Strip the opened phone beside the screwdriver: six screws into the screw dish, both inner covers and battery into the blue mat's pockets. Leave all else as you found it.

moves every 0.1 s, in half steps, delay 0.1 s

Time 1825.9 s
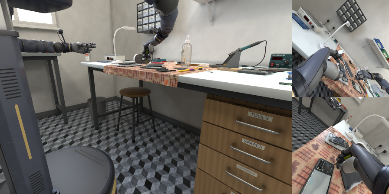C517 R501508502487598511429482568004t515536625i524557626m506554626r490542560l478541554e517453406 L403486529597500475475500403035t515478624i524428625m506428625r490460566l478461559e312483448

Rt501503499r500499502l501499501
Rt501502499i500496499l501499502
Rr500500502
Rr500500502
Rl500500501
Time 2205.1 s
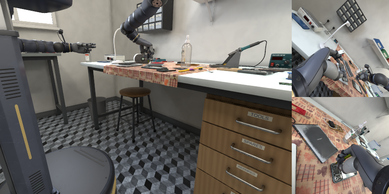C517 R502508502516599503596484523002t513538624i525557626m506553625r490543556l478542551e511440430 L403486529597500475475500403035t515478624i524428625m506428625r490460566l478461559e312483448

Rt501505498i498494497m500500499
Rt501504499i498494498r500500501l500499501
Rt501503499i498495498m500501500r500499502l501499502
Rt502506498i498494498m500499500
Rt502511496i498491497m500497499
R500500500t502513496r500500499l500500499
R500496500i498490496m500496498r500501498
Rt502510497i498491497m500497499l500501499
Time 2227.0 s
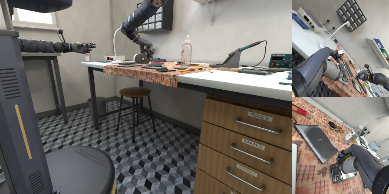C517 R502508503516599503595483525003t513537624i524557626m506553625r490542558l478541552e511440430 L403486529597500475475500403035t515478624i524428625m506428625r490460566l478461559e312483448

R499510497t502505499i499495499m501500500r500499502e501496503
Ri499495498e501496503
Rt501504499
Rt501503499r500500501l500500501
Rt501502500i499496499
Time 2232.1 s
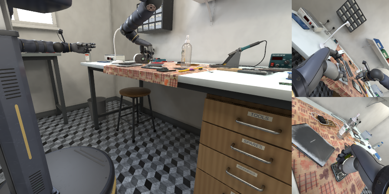C517 R502508503516599501599484500002t515538623i524557625m506553623r490540561l479540555e506443435 L403486529597500475475500403035t515478624i524428625m506428625r490460566l478461559e312483448

R503518495499480502500r500501497l500500498
R503518495497476501500t503517494i497488496l500501498e516494482
R502518494497472501500e519490481
R503518495497468501500r499501498l500501499e522490476
R504518493497466501500e523492472
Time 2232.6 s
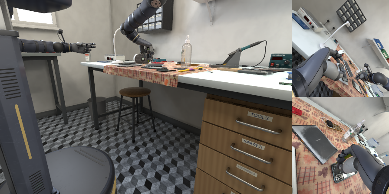C517 R502508503516599505596483521002t514538624i523558626m506553623r490541558l479541552e511440431 L403486529597500475475500403035t515478624i524428625m506428625r490460566l478461559e312483448

R504518493496464502500t503516494m500498499l500501499e525490469
R503518495496460502500t502515495i498489496r500502499e524492466
R504518493497460501500t502514495e524490466
R504518493499460502500e523486467
R504518493499460502500t502513495m500499499
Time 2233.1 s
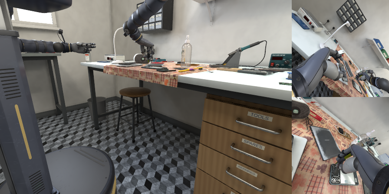C517 R502508502514599510583483553002t514538624i524557626m506553623r490543556l478542551e517436423 L403486529597500475475500403035t515478624i524428625m506428625r490460566l478461559e312483448

R503518495497460501500i498490496
R503518495497460501500
R503518495497460501500t502514495i498489496
R504518493497460501500t503516494i498488495m500497499
R504518493497458501500t503517494e513482475
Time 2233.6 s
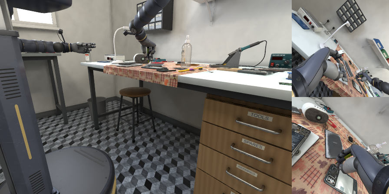C517 R502508502509599514558483580002t514538624i524557626m505554623r490543556l478542551e523432414 L403486529597500475475500403035t515478624i524428625m506428625r490460566l478461559e312483448

R505518496497458501500i497487495m500496498
R505518496499460502500
R505518496499462502500m500496499
R505518496497464501500
R505518496497468501500t504515494i497488495m500498499
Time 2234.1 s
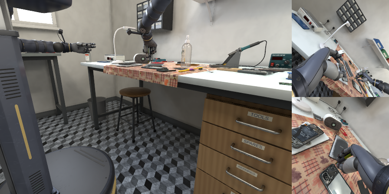C517 R503508502504599516524483596001t514538624i524557626m505553623r490543556l478542551e527426408 L403486529597500475475500403035t515478624i524428625m506428625r490460566l478461559e312483448

R504518498497472501500t503514495i498490496
R504518498497474501500t503512496i498490497m501499500
R502518497498478499500i498490496
R502518497498484499500i497489496
R502518497497488501500t503511496i498491496m500499499
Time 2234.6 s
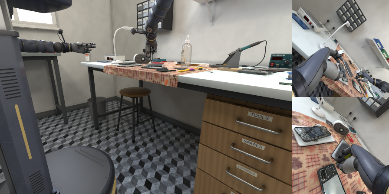C517 R503508502500599517500483599002t514538624i524557626m506553624r490543556l478542551e527421407 L403486529597500475475500403035t515478624i524428625m506428625r490460566l478461559e312483448

R502518497497492501500t503510497i498491497
Rt503509497i498492497m499500500
Rt503510497i497490497m500499500
hold
hold
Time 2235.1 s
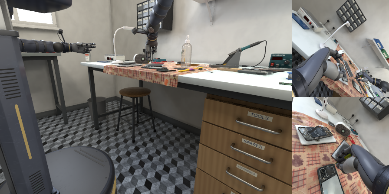C517 R503508502499599517496483599002t515538624i524557626m506553624r490543556l478542551e527419408 L403486529597500475475500403035t515478624i524428625m506428625r490460566l478461559e312483448

Ri498491497
R502516497t501505499i499495499
R501514498t500501500i500501500m500501500
R499514497497510501500t500499500i500501500m500502500e498512503
R499514497497530501500t500497500i500503500m500503500e498528496
R497514498499552502500t500496499i499504499m500504500e495548492
R495514497499570502500t501492500i500508499m500510501r500499502l500499501e488558507
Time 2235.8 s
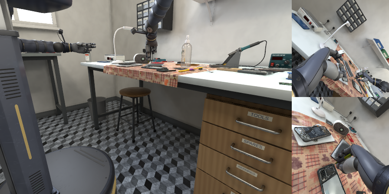C517 R503508502501599516506484599006t514536624i525560626m506555624r490543556l478542551e527421408 L403486529597500475475500403035t515478624i524428625m506428625r490460566l478461559e312483448

R497514498497580501500i499506499m500511501r500496504l501497503e479552532
R496514500498584499500r500499505l500499504e470546554
R494514501498586499500m500503501r500499503l500499503e461548565
R494514501497586501500r500501505l500501504e455544571
R497514501497586501500i500499500l501499504e448538574
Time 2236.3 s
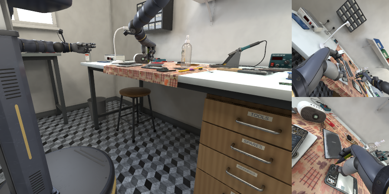C517 R502508502511599512571484569023t515528624i523566625m506567625r490541561l478540555e521433417 L403486529597500475475500403035t515478624i524428625m506428625r490460566l478461559e312483448

R497514501498584499500l501499504
R496514502498576499500r500500502
R496512502497562501500
R498514499497540501500r500499501
R499514497497518501500r500499501
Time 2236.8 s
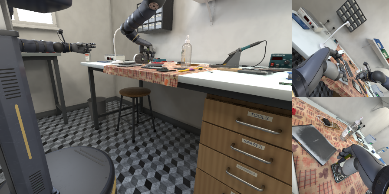C517 R502508503516599502599484505023t515528624i523565625m506566626r490541565l479539559e508442434 L403486529597500475475500403035t515478624i524428625m506428625r490460566l478461559e312483448

hold
hold
hold
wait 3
Rt500505500i500496500m500495500
hold
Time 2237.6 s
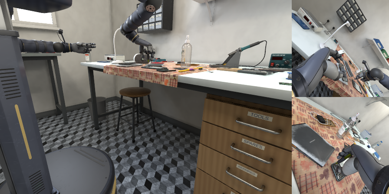C517 R502508503516599500599484497023t515528624i523565625m506566626r490540566l479539559e506443435 L403486529597500475475500403035t515478624i524428625m506428625r490460566l478461559e312483448

Ri500496500m500494500
Rt500504500i500495500m500494500
Rt500504500m500494500
Rt500504500i500495500
Rt500501499i500499499m500499499
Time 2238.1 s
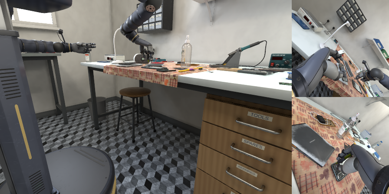C517 R502508503516599500599484497008t515535624i524559626m506557626r490540566l479539559e506443435 L403486529597500475475500403035t515478624i524428625m506428625r490460566l478461559e312483448

Rt500506498i499496499m500496498r500500499l500500499
Rt501513495i499493497m500493496r500500497l500500497
Rt502518493i498490496m500491495l501500497
Rt502516494r500500497
R501516498t502517494r500500497l501501497
R501518498499496502500i498490497m499492497
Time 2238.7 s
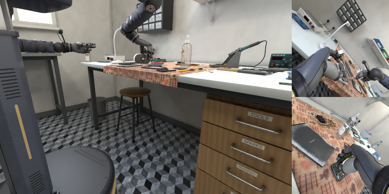C517 R502508503516599500599484497004t515538623i524558625m507555624r490540563l479539556e506443435 L403486529597500475475500403035t515478624i524428625m506428625r490460566l478461559e312483448

R500518496499492502500m499493497r500500497
R500518496499488502500r500500497l500500498
R502518497499482502500e512494489
R503518495499478502500
R503518495497476501500r500501498l500501498
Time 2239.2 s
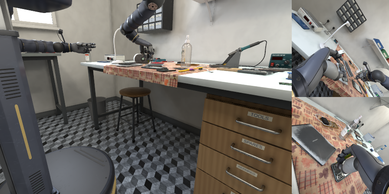C517 R502508503516599503598484508002t515538623i524558625m506553624r490540559l479540553e508442433 L403486529597500475475500403035t515478624i524428625m506428625r490460566l478461559e312483448

R503518495497470501500
R503518495499466502500
R503518495499464502500i498489496m500496498r499501499l500501499
R503518495497462501500
R503518495497460501500e526482471
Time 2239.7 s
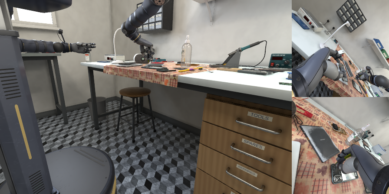C517 R502508502515599507592484537002t516538623i524558625m506553624r490541557l478541551e514439427 L403486529597500475475500403035t515478624i524428625m506428625r490460566l478461559e312483448

R503518495499460502500r500502499
R503518495499460502500
R503518495497458501500
R503518495497458501500
R503518495497460501500
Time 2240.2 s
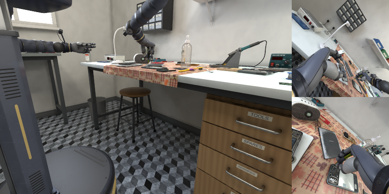C517 R502508502511599512571484568002t516538623i524558625m506553624r490543556l478542550e521434418 L403486529597500475475500403035t515478624i524428625m506428625r490460566l478461559e312483448

R503518495499460502500e516484472
R503518495499460502500
R502518497497460501500
R504518498497460501500
R505518496497460501500
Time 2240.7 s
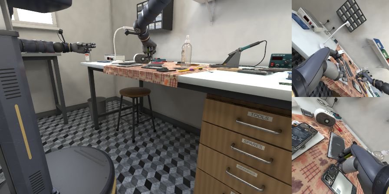C517 R503508502507599515541483590002t516538623i524558625m506553624r490543556l478542550e525429410 L403486529597500475475500403035t515478624i524428625m506428625r490460566l478461559e312483448

R503518495499462502500m500497499
R505518496499466502500
R504518498497468501500
R504518498497472501500
R502518497497476501500
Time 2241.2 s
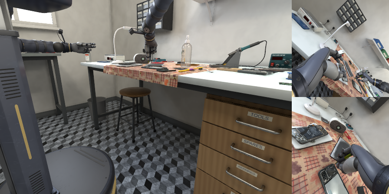C517 R503508502501599516510483598002t516538623i524558625m506553624r490543556l478542550e527424407 L403486529597500475475500403035t515478624i524428625m506428625r490460566l478461559e312483448

R502518497497482501500
R502518497497486501500
R502518497497490501500
Rt501515494m500497499
hold
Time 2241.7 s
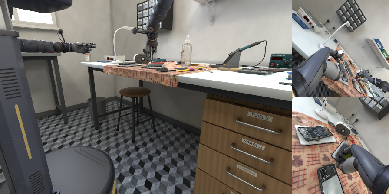C517 R503508502499599516496484599002t516538623i524558625m506553624r490543556l478542550e527419408 L403486529597500475475500403035t515478624i524428625m506428625r490460566l478461559e312483448

hold
hold
R501516498t501508497i499494498m500499499
R501514498498502499500t500500501i500499500m500499500
R498514499497518501500t500499500i500502500m500502500e499522494
R497514498499540502500t500498500i500503500m500503500e497538493
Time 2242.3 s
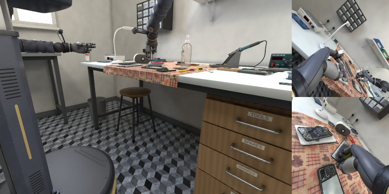C517 R503508502499599516497484599004t515537624i524558626m506554625r490543556l478542550e527419408 L403486529597500475475500403035t515478624i524428625m506428625r490460566l478461559e312483448

R497514498500562500500t500497499i500504500m500505500
R497514498498578499500t500493500i500507500m500511501r500499502l500499501
R496514500497584501500t500493500i499505500m500511500r500496503l501498505e475550543
R496514500499584502500m500507501r500499505l500499504e467542559
R496514500500584500500m500502500r500499504l501498504e458542568
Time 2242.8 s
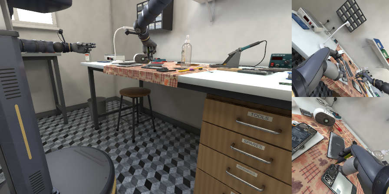C517 R503508502508599514552484584019t515530624i524565626m506564625r490542557l478540552e524431412 L403486529597500475475500403035t515478624i524428625m506428625r490460566l478461559e312483448

R496514500498586499500r500501505l500499505e451540573
R496514502497586501500r500499505
R496514502497582501500t500500501
R497512501497568501500r500500502
R497512501497552501500r500500501l501500501
